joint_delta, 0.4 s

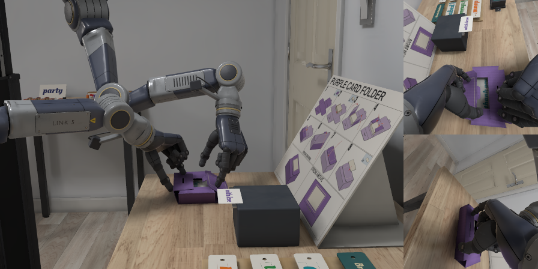R joints 31 43 -94 89 58 -38 -54, 433 85 42, 41 19 -89, -18 98 12, 49, tips 16 3 124, 15 90 125, 7 44 74, -10 40 66, -21 38 59. L joints -25 40 47 71 -2 -100 -42, 505 126 54, -43 -10 -90, -76 57 31, 48, tips 15 -4 125, 15 -90 125, 6 -44 74, -10 -40 66, -21 -39 60. Torso joints 582. Base. Camera 937 -733 363, -46 86 -22, 89 46 -2

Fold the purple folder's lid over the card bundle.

R499501500498502500498499t499501500i500498501m500500500r500500499l500500500 L530539472447471481488499t500500500i501503501m500500500r500500500l500500500 B500500500
